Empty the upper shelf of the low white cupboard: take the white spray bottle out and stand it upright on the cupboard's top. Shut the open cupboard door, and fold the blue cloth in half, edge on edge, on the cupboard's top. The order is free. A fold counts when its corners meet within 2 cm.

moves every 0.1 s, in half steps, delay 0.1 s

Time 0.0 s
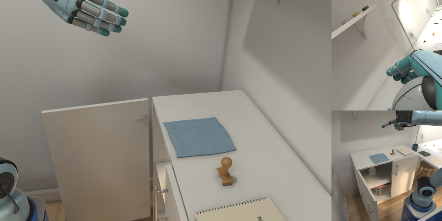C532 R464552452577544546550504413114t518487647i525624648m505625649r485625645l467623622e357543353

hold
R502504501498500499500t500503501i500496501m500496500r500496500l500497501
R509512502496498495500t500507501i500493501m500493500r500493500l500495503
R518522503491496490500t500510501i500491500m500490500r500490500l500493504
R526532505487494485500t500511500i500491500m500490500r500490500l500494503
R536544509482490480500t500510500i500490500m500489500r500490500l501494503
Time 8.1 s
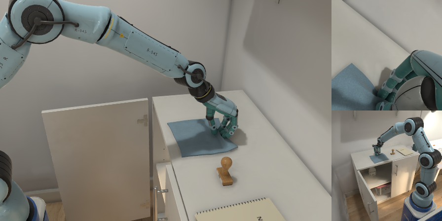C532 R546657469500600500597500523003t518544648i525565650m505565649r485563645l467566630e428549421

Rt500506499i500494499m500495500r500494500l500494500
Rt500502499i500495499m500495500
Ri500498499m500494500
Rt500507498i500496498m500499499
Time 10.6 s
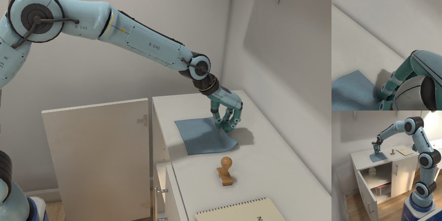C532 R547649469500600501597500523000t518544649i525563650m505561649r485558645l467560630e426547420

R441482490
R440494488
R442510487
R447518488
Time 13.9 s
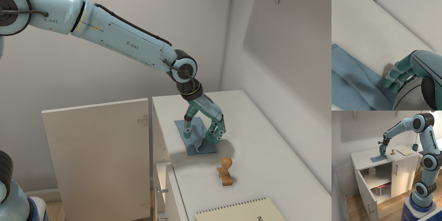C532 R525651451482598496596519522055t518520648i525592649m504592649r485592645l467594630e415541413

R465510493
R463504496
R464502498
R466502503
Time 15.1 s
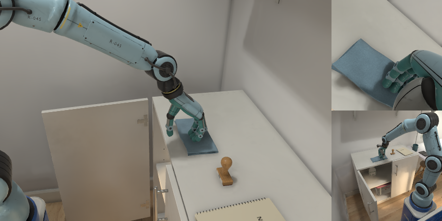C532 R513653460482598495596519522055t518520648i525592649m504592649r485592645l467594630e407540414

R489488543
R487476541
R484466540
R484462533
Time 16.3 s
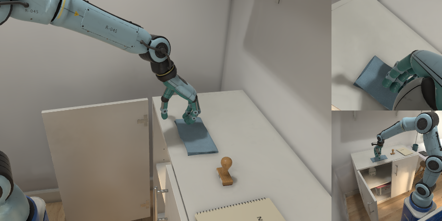C532 R508645471482598498596518521058t518518648i525594649m504594649r485595645l467597630e403538414

R472498489520514497500t500489500i500510500m500510500r500510500l500510499
R463496487524520495500t500489500i500511500m500511500r500510500
R456496483527524492500t500489500i500511500m500511500r500510500l501506498
R450494483531528491500t500489500i500511500m500511500r500511500l500509497
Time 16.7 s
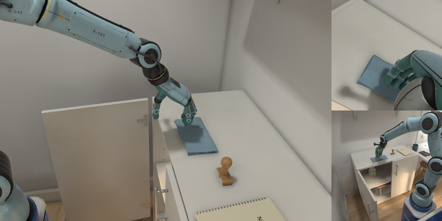C532 R502644470486598513598513513085t517504648i525608649m504607649r485608645l468608629e394537409

R447496482531528491500t500489500i500510500m500511500r500511500l499510496
R445498482533528491500t500489499i500510500m500511500r500511500l499510496
R445498482533528491500t501490498i500505500m500510500r500510500l500508496
R445500482533526493500t501494499i500505499
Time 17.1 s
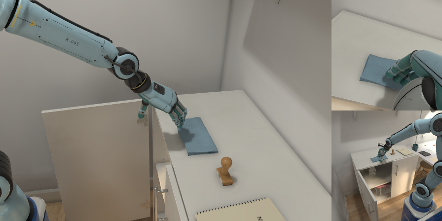C532 R493644468495594534600506497113t518490647i525621649m504622649r485622645l467620624e380537402

R445504482534526495500i500504499l500503498
R445508482534526497500t500499500
R443514483534526497500
R444518485534526497500
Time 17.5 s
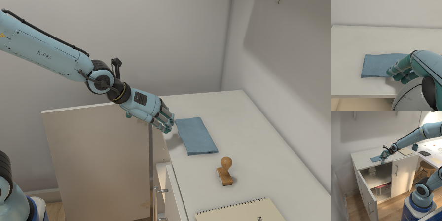C532 R484644465505585553598505482114t518487647i525625648m504624649r485625645l468620624e368539396

R444524485535526499500e437530468
R446532484535526500500e441544467
R450540485534526503500e450544470
R454552486532528503500e476528482
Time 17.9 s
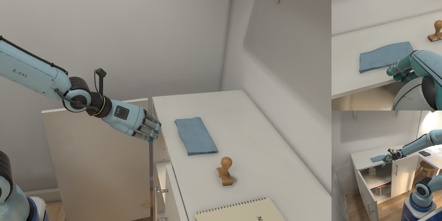C532 R474650463516570570594511467114t518487647i525625648m504624649r485625645l468619624e358545390

R459560489531528506500e500514492
R466570489529530506500e525506501
R475578492527532507500e547504514
R482590495524536506500
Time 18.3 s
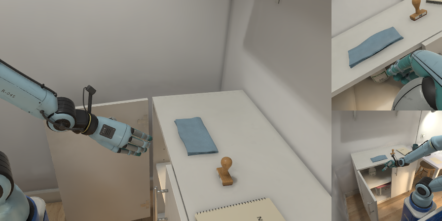C532 R469660462526559577587521455114t518487647i525625648m504624649r485625645l468619624e360547389

R489598497520538505500
R494608500515540500500
R498616501507540496500
R501620502501540487500
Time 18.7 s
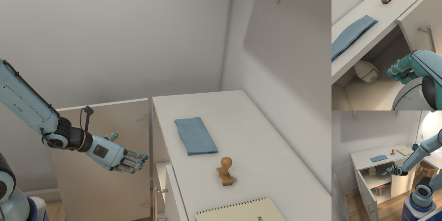C532 R469678462544551574574527438114t518487647i525625648m504624649r485625645l468619624e379549401

R505618505495536481500
R510610507491532474500
R515600510489528468500
R522588512492526465500
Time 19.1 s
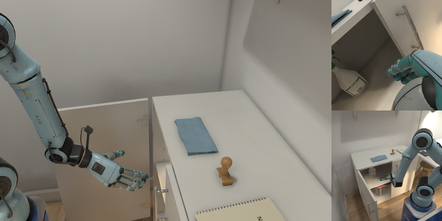C532 R471697462565546560562514423114t518487647i525625648m504624649r485625645l468619624e399565429

R529578515496524464500
R541574520499522467500
R555572524503522472500
R575570531505522480500
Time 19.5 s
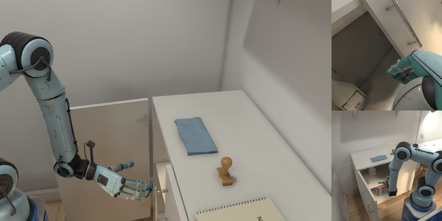C532 R479710465581532549552500415114t518487647i525625648m504624649r485625645l468619624e409588450

R594562538504522486500
R606550545504522491500
R613538547504522491500
R617528548504522491500
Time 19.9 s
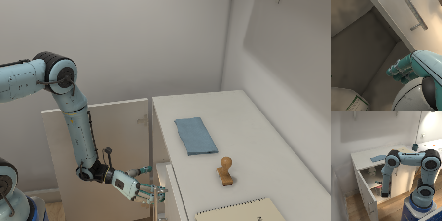C532 R497720471589524539540499408114t518487647i525625648m504624649r485625645l468619624e420604459

R615522549504522493500
R606518545505520495500
R592514539505516495500
R571510530503512495500
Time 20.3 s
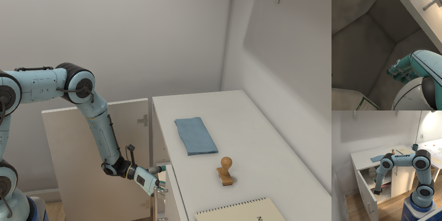C532 R515724479594519527528499404114t518487647i525625648m504624649r485625645l468619624e430614465

R552506523501510498500
R530504512
hold
hold
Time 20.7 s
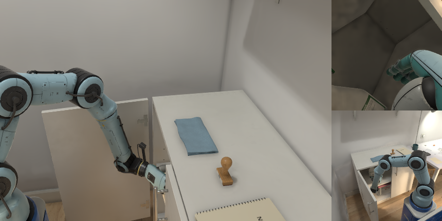C532 R522725481596517523523500403114t518487647i525625648m504624649r485625645l468619624e434618467

hold
hold
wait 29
R511502503501502498500
R526504505501504496500
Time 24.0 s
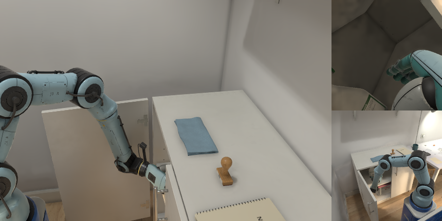C532 R523725482596517523523500403114t518487647i525625648m504624649r485625645l468619624e434618467

R546508510502508493500
R561510512502510491500
R571512515501512489500
R575512514502512491500
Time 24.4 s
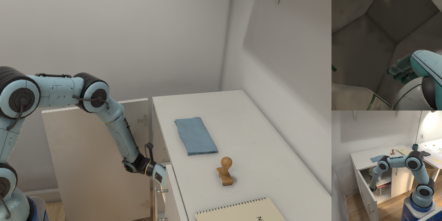C532 R534726484598511517517500401114t518487647i525625648m504624649r485625645l468619624e440625469

R572510513502508493500
R570508512503506495500
R567506508
R563504509
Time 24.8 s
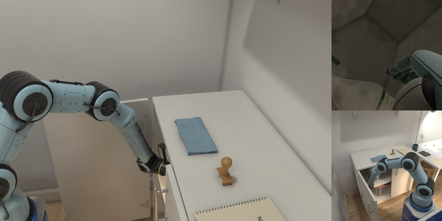C532 R547728486599508513513500401114t518487647i525625648m504624649r485625645l468619624e446633470

R562502507
R560502508
R552502506
R543500505
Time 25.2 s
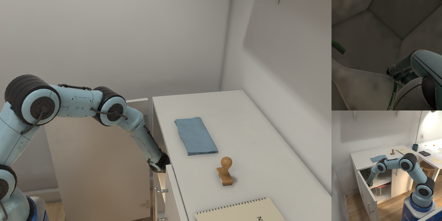C532 R556728487599508513513500401114t518487647i525625648m504624649r485625645l468619624e452637469

R524500504
R511500503
hold
hold
hold
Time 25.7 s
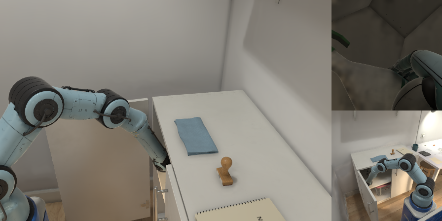C532 R559728487599508514514500401114t518487647i525625648m504624649r485625645l468619624e453638469

hold
Rt500508501i500494501m501496500r500497500l499496502
Rt500510501i500492501m501494500r500495500l499495503
Ri500493501l500495503
Rt500506500i500495500m500494500r500496499l500499500
Rt500506500i500495500m500494500r500496500l500501500
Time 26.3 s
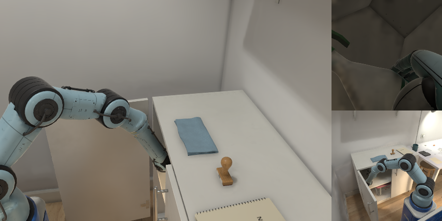C532 R559728487599509513513500401102t518497648i525616649m505618649r485619645l467613627e453638469

Rt500501500m500494500r500496500
Ri500501500m500494500r500495500
Ri500501500m500495500l500502499
Rt500508501i500496500m500499500r500495500l500503499
Rt500526501i500487501m500495500r500497500
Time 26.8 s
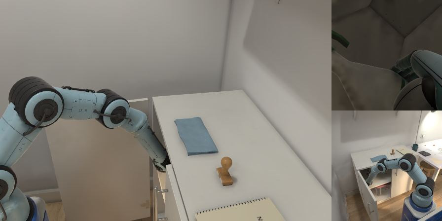C532 R559728487599509514514500401097t518498648i525613649m505611649r485614645l467617626e453638469

Rt501542498i499479501m500490500r500495501l500499500
Rt502548495i499477501m500487500r500493501l500497501
R499500498l499497502
Rt502547494i500475500m500486499l499496502
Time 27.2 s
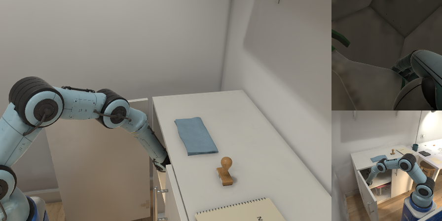C532 R559728488599509514514500401092t519502648i525612649m505611649r485614645l468614627e453638469

Rl500497501
R499500498500500500500l500499500
Rl500497501
hold
hold
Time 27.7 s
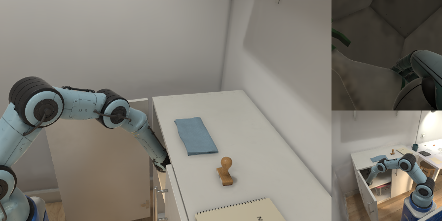C532 R559728487599509513514499401092t520501648i525611649m505610649r485614645l468613627e453638469

R491488498t500548494l500497501
R481478497
R456468492502498499500
R437464489501496498500
R407470480500494500500
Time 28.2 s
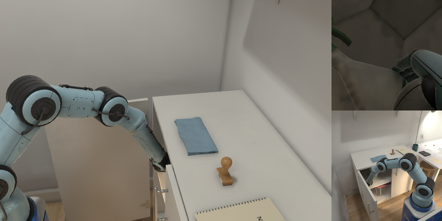C532 R554725486599509514514500401092t519501648i524610649m505610649r484614645l467612628e450632468

R389482473500492500500
R377488470500490500500
R373492469502490499500t500548494r501494500
R372492467499490498500
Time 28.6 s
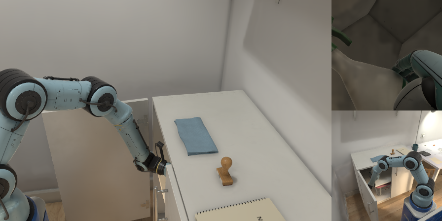C532 R532723481598509520520500402092t519501648i524610649m505610649r484613645l467612628e439623467

R370492468499490498500
R370492468500490500500
R370492468500492500500
R372492467500492500500e426476496
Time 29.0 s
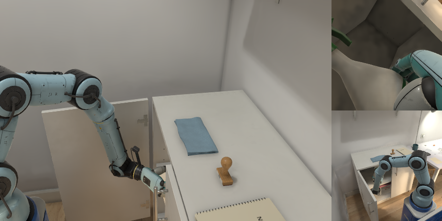C532 R512722476596509526526500403092t518501648i524610649m505610649r484614645l467612628e428617466

R372492467500490500500t499548494r501493501l501498501
R373488469502490499500
R373480471502490499500e428470518
R384458479499492498500t502547495i500477501r501493500l501499500e428452518
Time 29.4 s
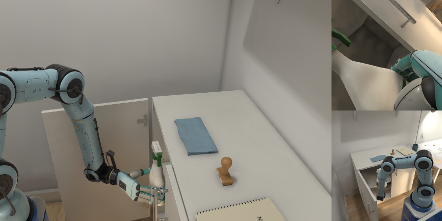C532 R489721471595509531531501405092t516501648i524610649m505610649r485614645l467614627e414612466

R401428486499492498500
R429398499
R457378510500496500500
R481368520r501492501l501498501
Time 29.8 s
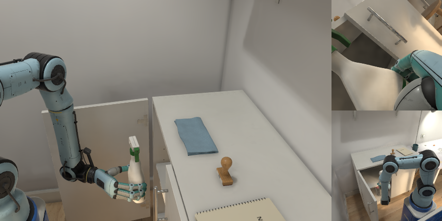C532 R472708469593509535535501406092t516501648i524610649m504610649r485614645l467614627e402597464

R491364521
R496364524
R496364524t504547495r501493501l501500500
R496364524
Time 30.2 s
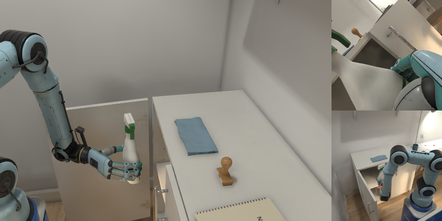C532 R470685473593509536536501407092t516501648i524611649m504610649r485614645l467614627e396577452

R496364522
R498364521
R498366521l499500500
R498366523
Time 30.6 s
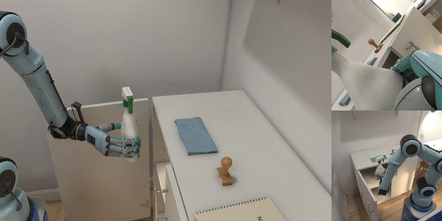C532 R470662476593509536536501407092t516501648i524611649m504611649r485615645l468615627e391562437

R501368527
R518374534t505547495l500499500
R540388547501502498500
R569416560
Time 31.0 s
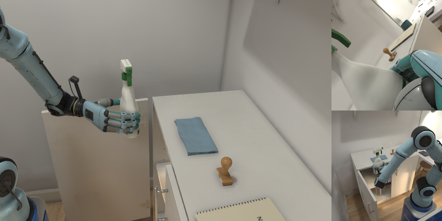C532 R471640482593509536536501407092t517501648i524611649m504610649r485614645l467614627e387552425

R588446569i501476500l500499501
R602474573500502500500
R608488574500502500500
R610498573l500502499
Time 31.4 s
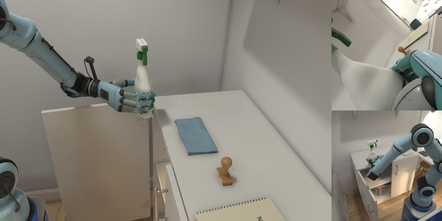C532 R487630494594509534534501406092t518501648i524611649m505610649r485614645l467614627e394553434

R610500573500502500500
R610500573l499503499
R607502570500502500500r501494500l500501500
R593514559
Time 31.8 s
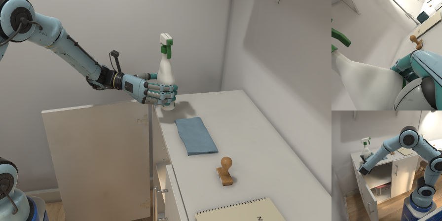C532 R506631507594509533533501405092t517501648i525611649m505610649r485614645l467617626e405559447

R573528546
R547538528
R527536515t505547495m500487499r500492501
R512524507
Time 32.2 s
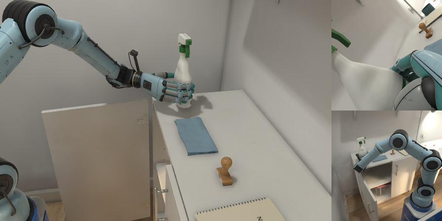C532 R519635514594508532532500405092t517501648i525611649m505610649r485615645l467616626e412565455

hold
R500500500
hold
hold
hold
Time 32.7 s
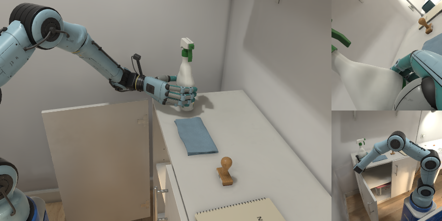C532 R520638515594508532533501405092t517501648i525611649m504610649r484614645l467616626e413566455

R500498500
R500502500t506547495i500476501r501493501
R500506500
R499510498
R499510498
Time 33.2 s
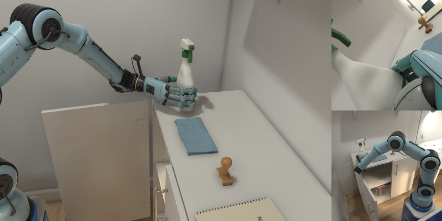C532 R520639515594508532533501405092t518501648i524611649m504611649r485614645l467616626e413566456

R499512498
R498512501
R500496500
hold
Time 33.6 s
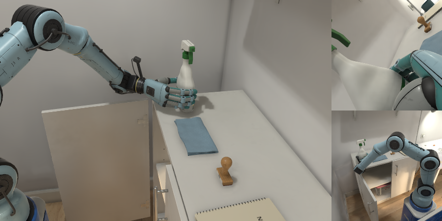C532 R520640515594508532533500405092t519501648i525611649m505611649r485614645l467616626e414567457

hold
hold
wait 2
R498500501t503542496i500477500m501488499r500495500
Rt501519501i500490501m500495500r500498500
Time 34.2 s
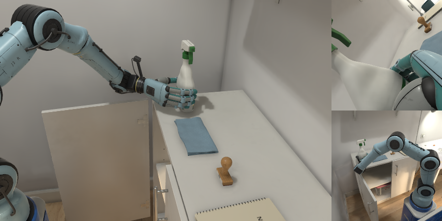C532 R520640515594508532533500405092t519501648i524611649m505611649r485614645l467616626e413567456

Rt501500500i500500501m499500500r501500500
Rt501500500i500501500m500501500r500500501l500501500
Rt501500500r500501500
Ri500499500m500501500r500501500l500501499
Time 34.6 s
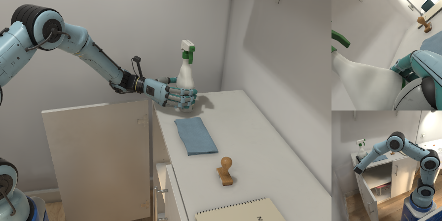C532 R520640515594508532533500405097t518498647i524614649m504612649r485615645l467616626e413567456

Rt501500500i500501500m500502500r500502500l500503499
Rt501495500i500505500m500506500r500505500l499506497
Rt501491500i500507500m500508500r500508500l499507496
R499500498t500490499i500507500m500510500
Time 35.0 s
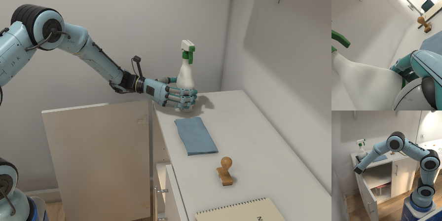C532 R520640515594508532533501405108t519493647i525619649m504618649r485621645l467621624e413567456

Rr500504500
Ri500503500l500500501
hold
Rl500501500
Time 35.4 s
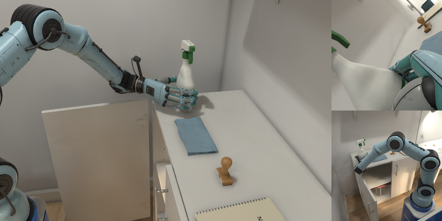C532 R520640515594508532533501405114t518487646i525624648m504624649r485625645l467622623e413567456

hold
hold
Ri501501500
hold
hold
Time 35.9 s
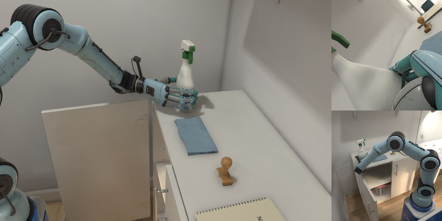C532 R520640515594509532533501405114t518487646i526624648m504624649r485625645l467623622e413567456

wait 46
R486496496
R471492492
R448486484
R433484477
